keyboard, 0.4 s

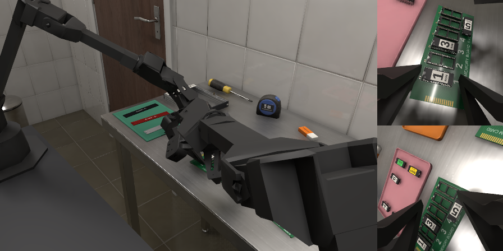R 110 423 535, 49 82 30, -8 38 -92, 47. L 48 458 624, 42 79 -45, -73 0 -69, 51. Camera 473, 0 51 86, 100 0 0

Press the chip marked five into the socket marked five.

R> d4 r1 w1 i8 e28 j13
